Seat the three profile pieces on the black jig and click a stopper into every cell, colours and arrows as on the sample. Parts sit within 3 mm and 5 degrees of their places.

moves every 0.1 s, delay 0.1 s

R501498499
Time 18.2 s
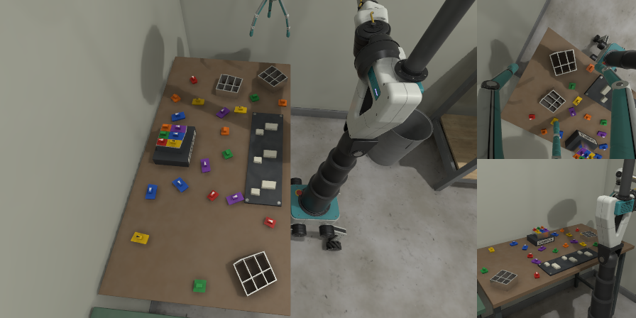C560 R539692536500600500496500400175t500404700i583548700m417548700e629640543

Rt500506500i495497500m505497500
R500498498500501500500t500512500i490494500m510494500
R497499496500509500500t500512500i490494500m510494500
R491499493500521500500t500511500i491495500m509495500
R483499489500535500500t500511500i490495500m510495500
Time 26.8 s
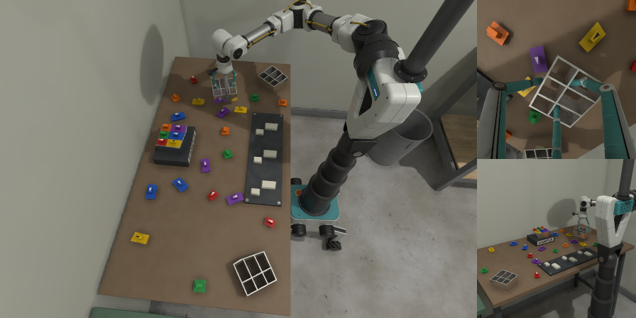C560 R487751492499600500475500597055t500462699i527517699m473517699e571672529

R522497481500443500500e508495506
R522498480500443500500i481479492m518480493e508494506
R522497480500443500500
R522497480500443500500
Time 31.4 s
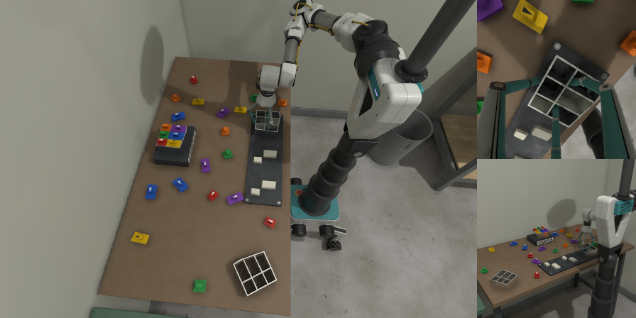C560 R533761451500600500600500491056t500459699i527515699m472515699e575673531

R501500499t500507499i497495499m503495499
R501499499t500499500i501500500m499500500
R501497499t500499500i501500500m499500500
R501490499t500499500i502501500m498501500
R501480499t500498500i502501500m498501500
R499467497500498500500t500495500i507503500m494503500
R496459494500494500500t500491500i512506500m488507500
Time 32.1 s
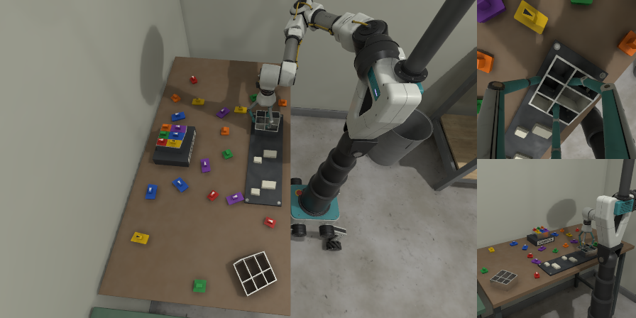C560 R533758451500600500600500491061t500457699i529517699m470516699e575672531

R487460484500483500500t500495500m491506500e480483493
R479467472501472500500t500500501m495504500e466488484
R473480459501461500500t500503500e454495473
R473490450501454500500t500503500
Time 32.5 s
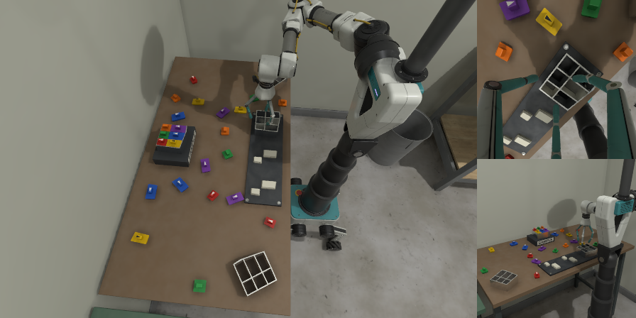C560 R529745447499600500600501508082t500450699i540523699m460522699e569667529

R479496443500450500500i500501501
R487498440500449500500
R497499439500449500500
R505501441500452500500
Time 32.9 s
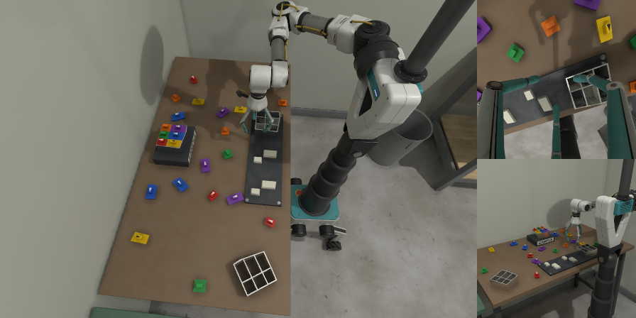C560 R521743426500600500574500567081t500453699i541524700m460523699e547668511

R510508452500460500500
R510516465499471501500
R507520481499483501500
R505519492
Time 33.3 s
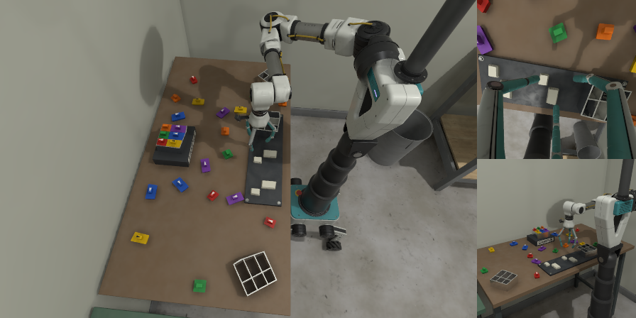C560 R523745411500600501540499592081t500453699i541524700m460523699e539670501

R502513498
hold
hold
hold
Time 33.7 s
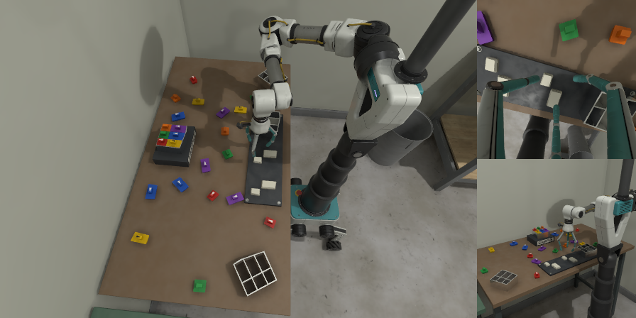C560 R524751409500600500533500594081t500453699i541524700m460523699e539673499

hold
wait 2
B502503506
B506507516
B510513527
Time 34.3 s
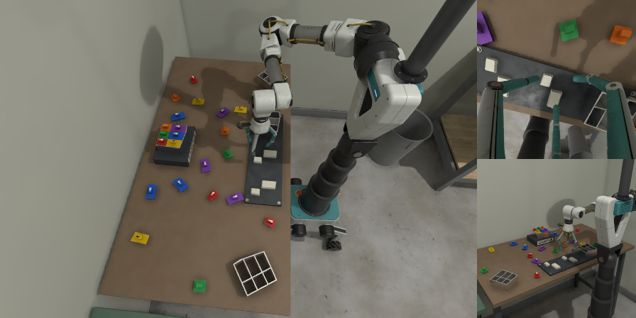C560 R524751409499600499533501594081t500453699i541524700m460523699e539673499

B514519539
B518524549
B521528558
B523531566
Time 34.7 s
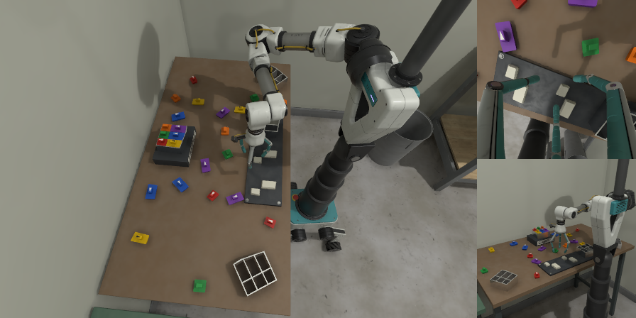C560 R517751392499600499523501597081t500453699i541524700m460523699e522674481

B525534573
B526536577
B527538580
B528539581
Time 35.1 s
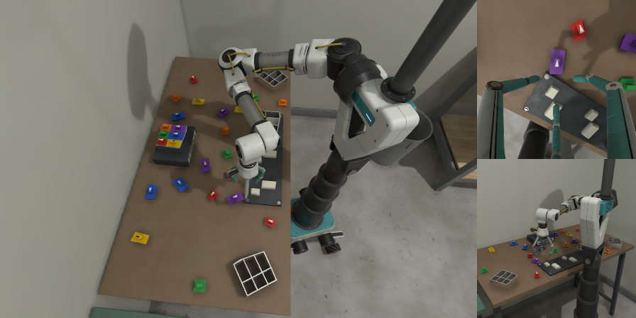C560 R510751356500600499502501600081t500453699i541524700m460523699e496674445

B528539581
B526538579
B525535574
B524532568
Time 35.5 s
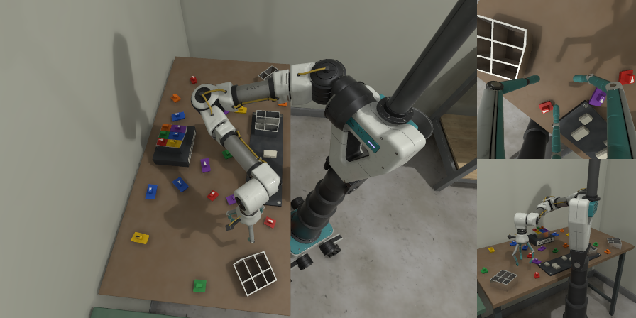C560 R511751315500600500479500598081t500453699i541524700m460523699e477673399

B521528561
B518525552
B515520542
B511515531
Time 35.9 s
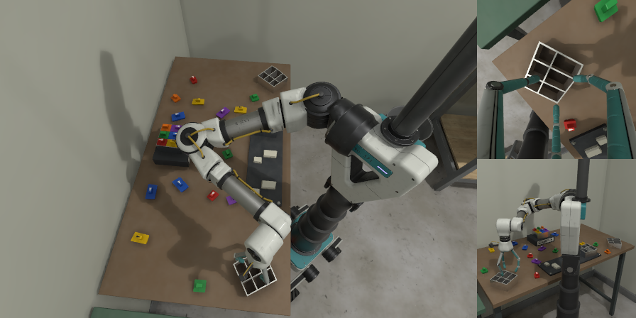C560 R519751284500600500461500592081t500453699i541524700m460523699e470673362

B507509520
B503504509
hold
hold
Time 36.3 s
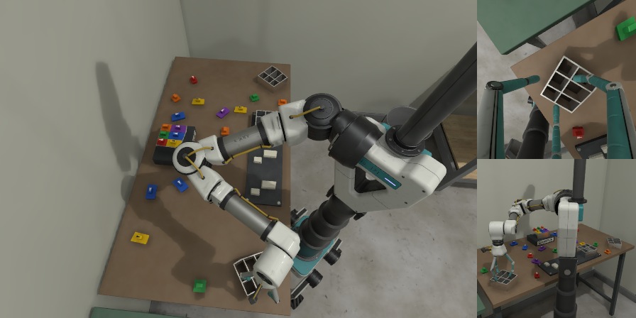C560 R523751274500600500455500589081t500453699i541524700m460523699e469673348

hold
hold
hold
hold
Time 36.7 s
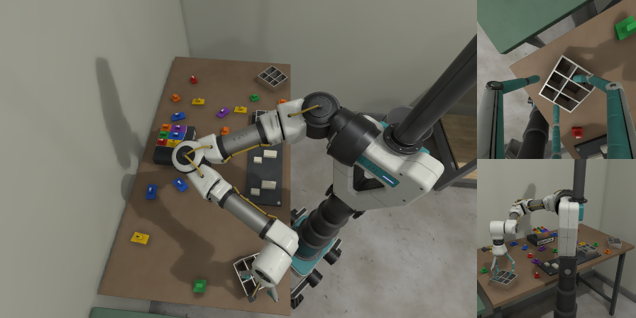C560 R523751274500600499455501590081t500453699i541524700m460523699e469673349

hold
hold
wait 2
R501499500
R499499502500501500500
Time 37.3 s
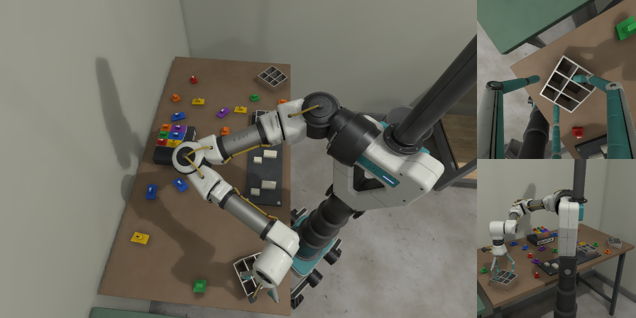C560 R523751274500600499455501590081t500453699i541524700m460523699e469673348

R496500504
R495503505501502500500
R495507505
R497511503
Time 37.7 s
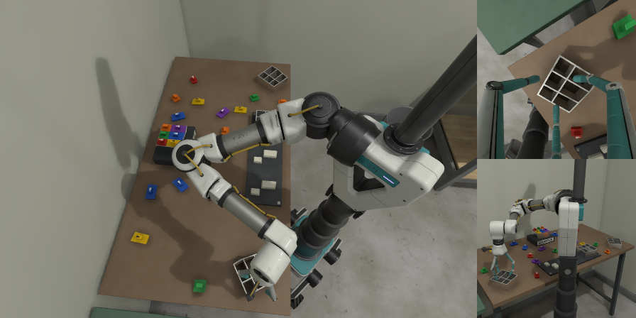C560 R521752276500600500457500590081t500453699i541524700m460523699e469674350

R499512501
R501509500
R502505500
hold
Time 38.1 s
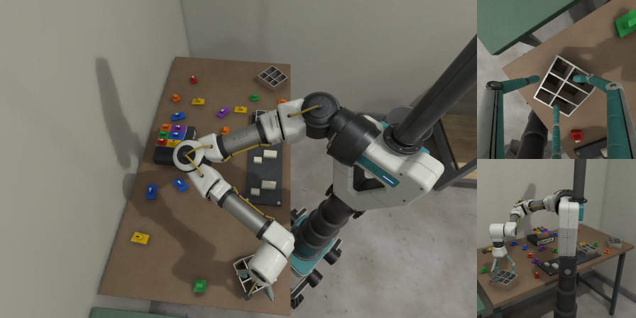C560 R520755276500600500457500590081t500453699i541524700m460523699e469675351

hold
R501499500
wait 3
R501501500
R501503500
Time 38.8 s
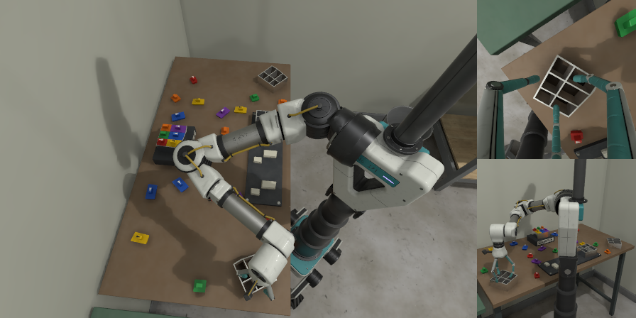C560 R520756276500600500457500590081t500453699i541524700m460523699e469675351

R501507501
R501510500
R501512500
R501512500
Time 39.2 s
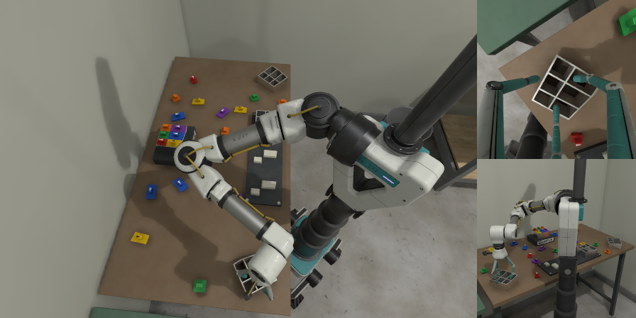C560 R520759276500600500457500590081t500453699i541524700m460523699e469677351

R501510500
R502508500
R502505500
R502503500
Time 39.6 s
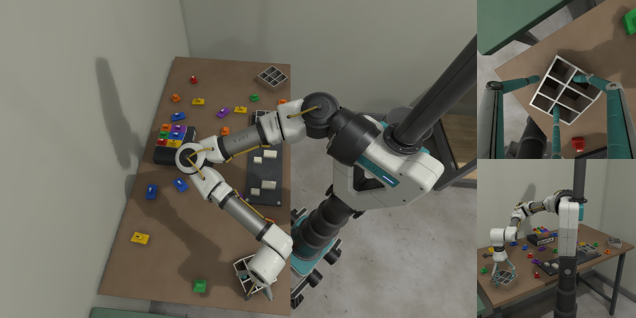C560 R520763276500600500457500590081t500453699i541524700m460523699e470679351

hold
hold
R501499500
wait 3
Rt500503500i498498500m503499500
R501500500499501501500t500508500i493496500m507496500
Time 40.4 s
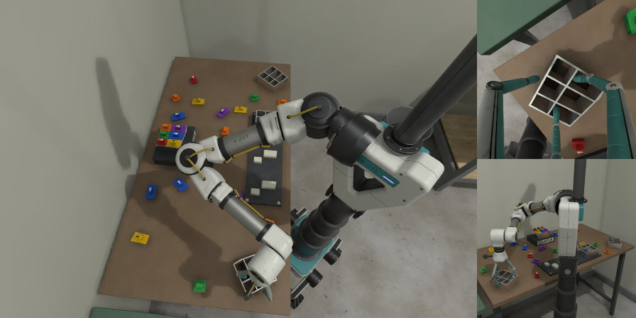C560 R520763276500600500457500590081t500453699i541524700m460523699e470679351

Rt500512500i490494500m510494500
Rt500512500i489494500m510494500
R501499500500500500500t500498500i489494500m510494500
Rt500504499i496497499m504497499
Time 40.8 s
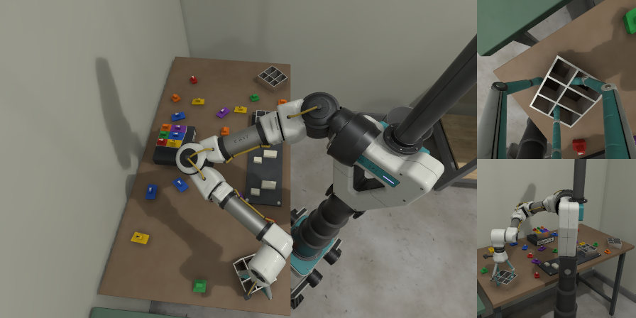C560 R520763276499600499458500591061t500462700i531519700m469519700e470679352

Rt500515497i489491496m512491496
Rt500526494i480486493m520486493
Rt500526494i478484492m522484492
Ri479483492m521483492
Rt500523495i479482493m521482493
R501497500m520481493
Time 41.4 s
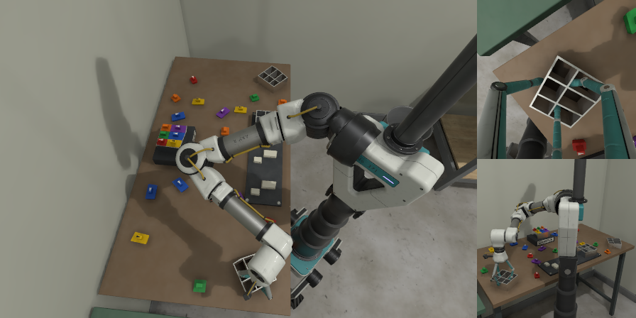C560 R520764276500600499458500591055t500463699i527518699m473518698e470679352

R501490500i480481493
R498480502500503500500
R488465508500511500500
R476454517500521500500i481481493m519480493
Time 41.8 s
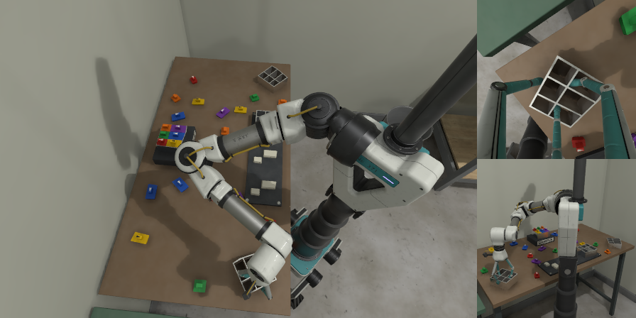C560 R519758277500600499462501592055t500462699i527517699m473517699e469677353

R462449527500532500500
R455452537501541500500
R453464546501546500500i482480493
R456477552501548500500
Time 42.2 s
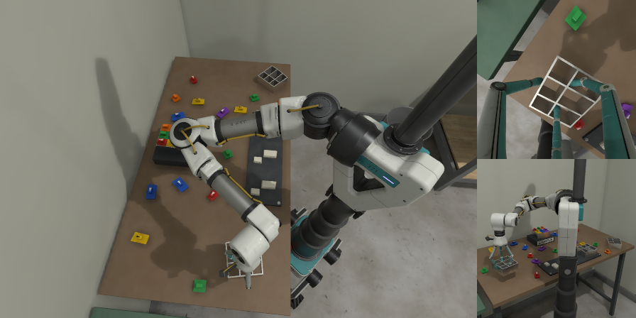C560 R506744286500600499498501600055t500462699i527517699m473517699e466669366

R460488556501548500500
R466494559501548500500i482480493m517480493
R473499562501547500500
R479502562501545501500
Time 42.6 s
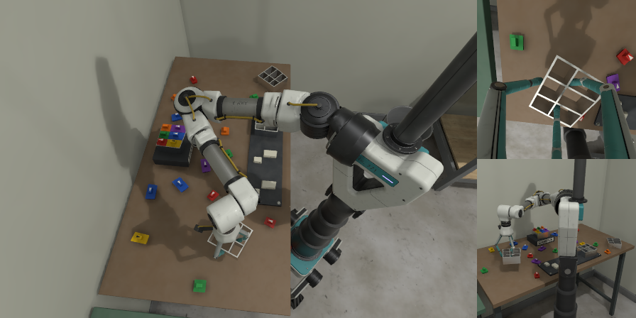C560 R492740306500600499553501585055t500462699i527516699m473516699e468664391

R487511552501537501500i484480493
R493518538502527500500
R498523521501515500500m516480493
R500521509501507500500
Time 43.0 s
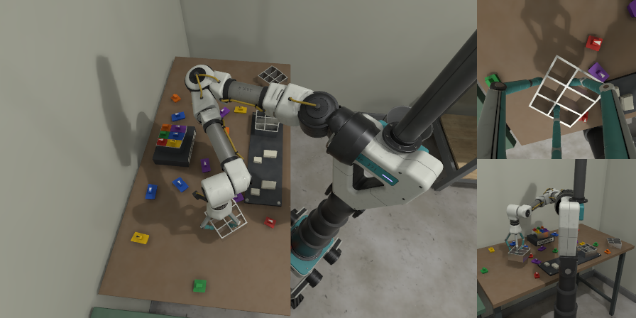C560 R487745323500600500584500555055t500461699i527516699m473516699e475660412

R502513502
hold
Ri485480494m515480494
hold
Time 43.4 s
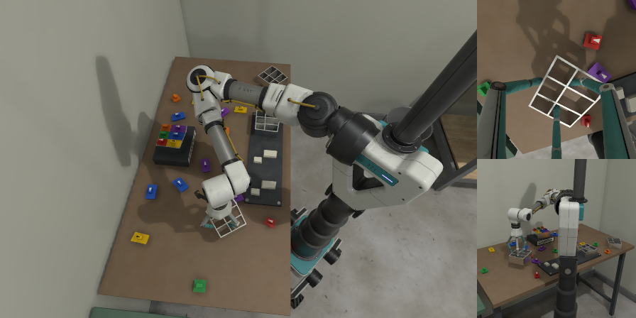C560 R487750324499600500585500552055t500461699i527516699m473516699e476661413

hold
Ri486480494m514480494 B500501497
B499504488
B497509476
Ri487480494m513480494 B496513463
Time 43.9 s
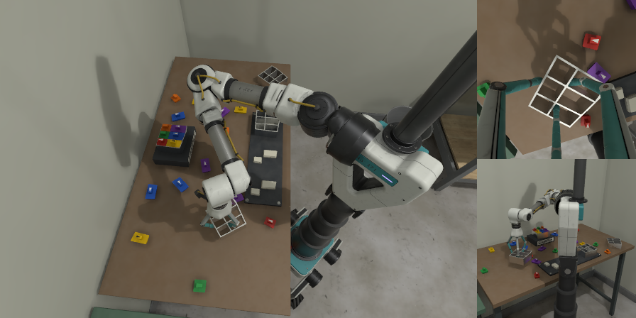C560 R487750327500600500587500550055t500461699i527515699m473515699e480661416

B495517451
B494521440
B493524432
B493526426
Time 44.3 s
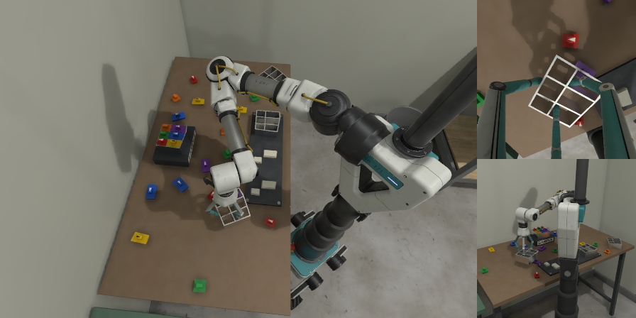C560 R494750339500600500593500536055t500460699i527515699m473515698e503662430

B493526423
B493527422
B493526423
B493525426
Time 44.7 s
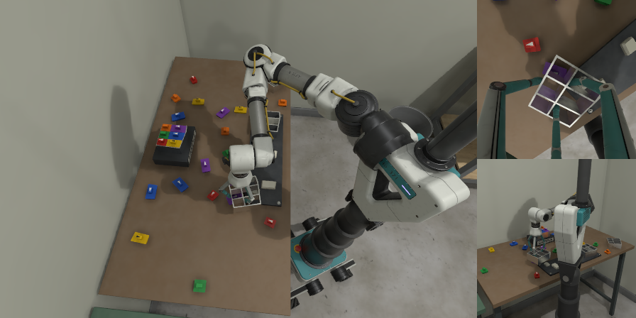C560 R506750354500600501598500517055t500460699i527515699m473515698e528661440

R501498500 B494523432
B495521441
Ri488480494 B495517452
B496512463
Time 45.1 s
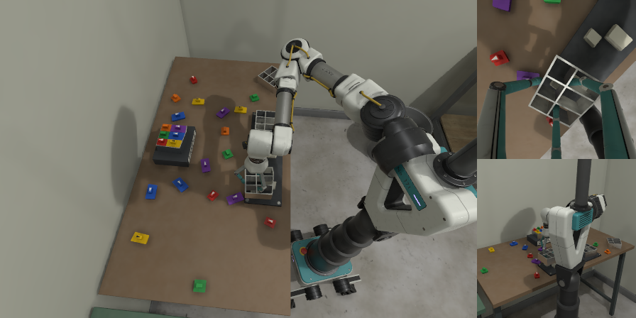C560 R520750367500600501600500497055t500460699i527515699m473515698e559661447

B498508476
B499504489
hold
hold
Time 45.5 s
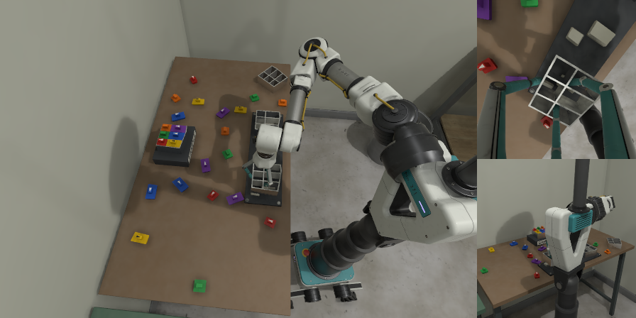C560 R526750371500600501599500490055t500460699i527515699m473515698e572661448

hold
hold
hold
hold
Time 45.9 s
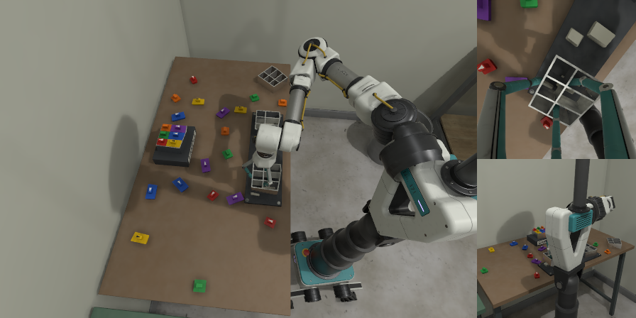C560 R526750371500600501599500490055t500460699i527515699m473515698e572661448

R501498499
R501498500
R500499501
R500503501
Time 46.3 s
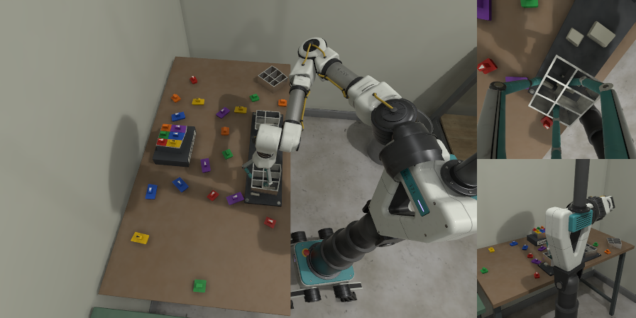C560 R526750371500600501599500490055t500460699i527515699m473515698e572661448

R500508501
R500512500
R501513499
R500509499
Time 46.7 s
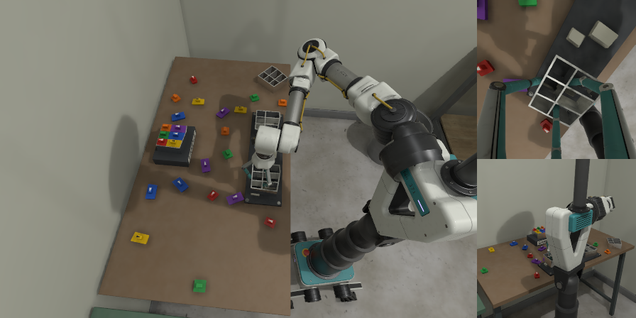C560 R525753372500600501599500490055t500460699i527515699m473515698e572662448

R501504499
R501500499
hold
hold
R501499500499499500500
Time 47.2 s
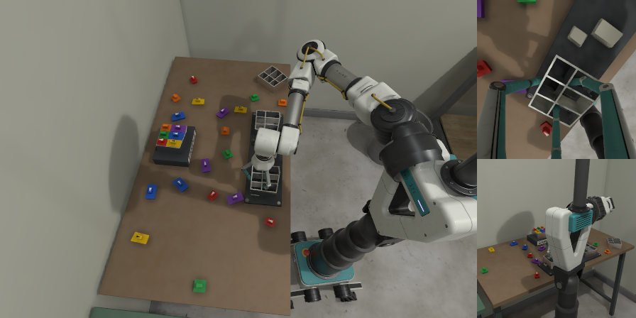C560 R525756371500600501599500490055t500460699i527515699m473515698e571663447

R501501500
R501504501
R501506499500500499500
R501507499
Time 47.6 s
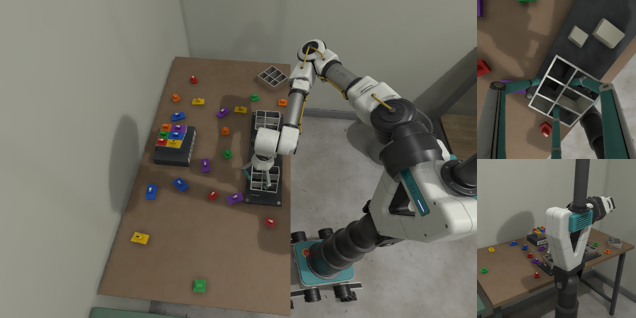C560 R525757372500600500600500491055t500460699i527515699m473515698e572663447

R501507499
R501506499
R501505499
R501504499
